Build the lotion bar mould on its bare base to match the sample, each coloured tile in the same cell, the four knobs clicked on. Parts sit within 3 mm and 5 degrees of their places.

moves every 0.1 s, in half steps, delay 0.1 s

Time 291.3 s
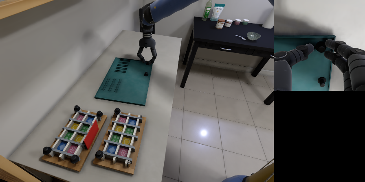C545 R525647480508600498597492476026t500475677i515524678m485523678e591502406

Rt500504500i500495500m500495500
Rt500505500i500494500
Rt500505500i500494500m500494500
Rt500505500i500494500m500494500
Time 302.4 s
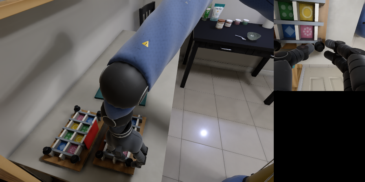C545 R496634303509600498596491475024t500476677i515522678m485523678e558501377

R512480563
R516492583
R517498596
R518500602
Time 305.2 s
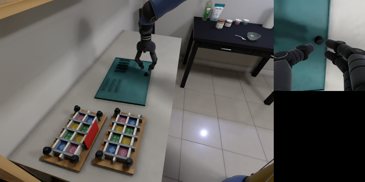C545 R520637447508600497597492476026t500475677i515523678m485524678e596483400

hold
R501496497
hold
hold
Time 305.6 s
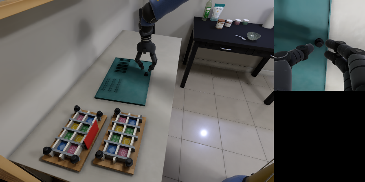C545 R520638448508600498597492476026t500475677i515523678m485524678e595484400

hold
R500498496
R499498494
hold
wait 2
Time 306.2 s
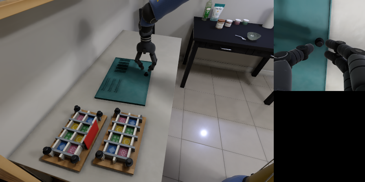C545 R520638448508600498597492476026t500475677i515523678m485524678e595484400

R501516497
R503534496
R501538497
R502528499
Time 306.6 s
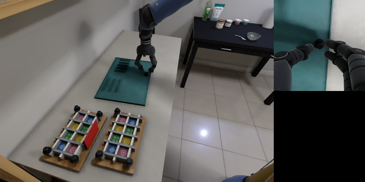C545 R520644447508600498597492476026t500475677i515523678m485524678e594487401

R502514499501500502500
hold
hold
Rt500505500i500495500m500495500
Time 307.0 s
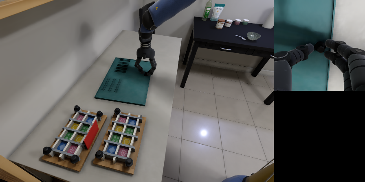C545 R520647448507600498597492476026t500475677i515523678m485524678e593489402

Rt500506500i500494500m500494500
R501498497t500506500i500494500
Rt500506500i500494500m500494500
Rt500506500i500494500m500494500
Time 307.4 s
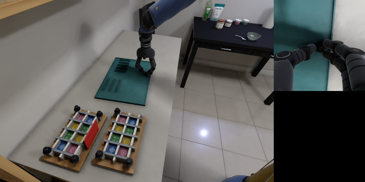C545 R520647448507600498597492476014t500482677i515517678m485518678e593489402

Rt500506500i500494500m500494500
Rt500501499i500494499m500499499
Ri500493499
Rt500505498i500498499m500496498
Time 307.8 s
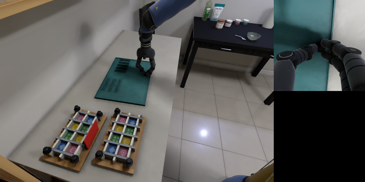C545 R520647448507600498597492476007t500484677i515512679m485515679e593489402

Rt500509497i500498498m500494498
Rt500510497i500498498
Rt500508497i500496498m500494498
Ri500495498m500493498
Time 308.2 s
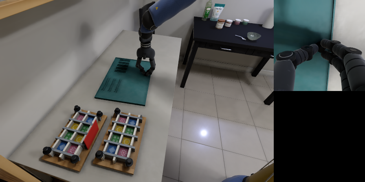C545 R520647448507600498597492476005t500487677i515512678m485515678e593489402

hold
hold
hold
R499492474m500492498
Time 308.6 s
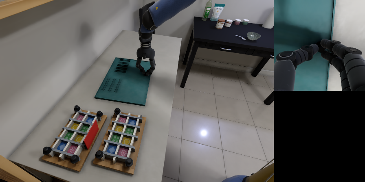C545 R520647448507600498597492476005t500486677i515512678m485515678e593489402

R495488447i500494498
R492482424
R491480407499500498500t500508497m500492497
R490478401e493492490
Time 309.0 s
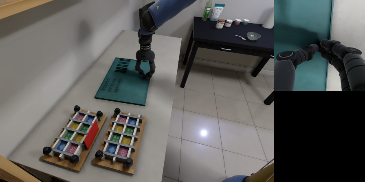C545 R518644432508600498597492476004t500486677i515511678m485515679e594484399

R489480399
R488480401t500509497m500492497
R488480401
R490480401497500499500
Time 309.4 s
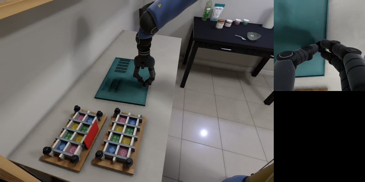C545 R516641413508600498597492476004t500486677i515511678m485514679e595480397

R491478398
R489478399
R490480401e481510493
R489480399
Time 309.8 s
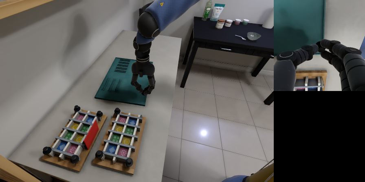C545 R513636388508600498597492476004t500486677i515511678m485514679e593477394

R489480399497500499500
R491480398
R491480402
R492482413
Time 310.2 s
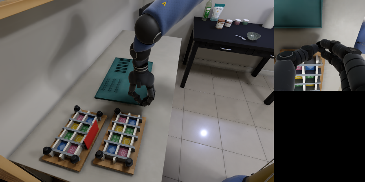C545 R510633368508600497597491476004t500486677i515511678m485514679e591477393

R493488430
R498502454
R500512478
R501508493
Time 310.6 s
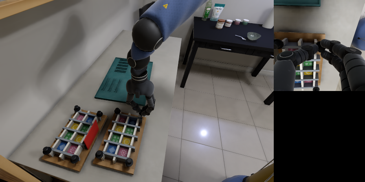C545 R509633354508600497597491476004t500486677i515511678m485514679e586480390

hold
R502498499
hold
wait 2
R504496503
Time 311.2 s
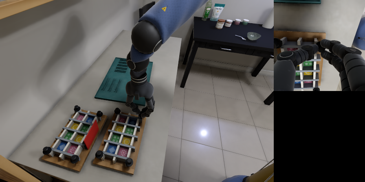C545 R508633354508600497597491476004t500486677i515511678m485514679e585480390

hold
hold
hold
R502498499
R502500499
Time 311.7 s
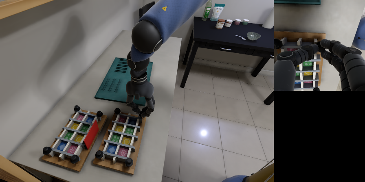C545 R509633354508600497597491476004t500486677i515511678m485514679e585480391

R500504500
R500506500
R502506499
R504506500
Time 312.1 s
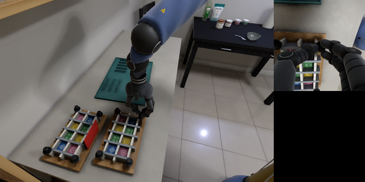C545 R508635354508600497597491476004t500486677i515511678m485514679e585481391

R504510500
R502510499
R503508501
R504510500
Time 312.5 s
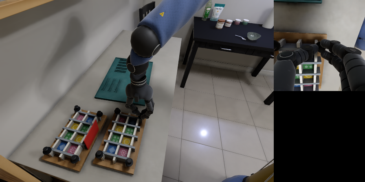C545 R508637354508600497597491476004t500487677i515511678m485514679e584482391

R504514500m500491497
R503518501
R503522501
R502498499
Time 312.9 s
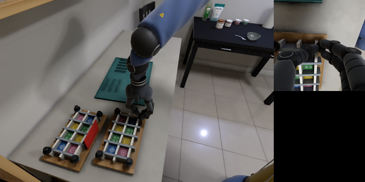C545 R508637354508600496597491476003t500487677i515511677m485514678e583483391

R503498501
hold
hold
R504500500
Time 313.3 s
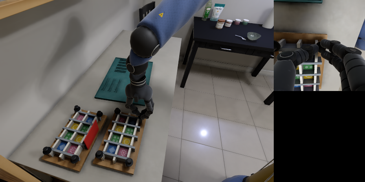C545 R508637354509600496597491476003t500487677i515511678m485515679e583482390

hold
R504500500
R504498500
R504496500
R504494500
R504492500
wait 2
R503496501
hold
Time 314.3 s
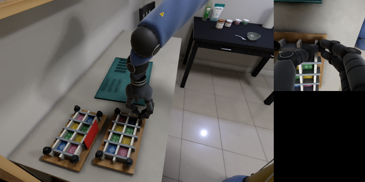C545 R508637354508600497597491476004t500487677i515511678m485514679e584482391

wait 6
Rt500507497i500496498m500494497
Rt500502499i500499499m500498499
R504492500t500499500i500501500m500501500
Rt500498500i500502500m500502500
Rt500497500i500503500m500503500
Rt500497500i500505500m500504500
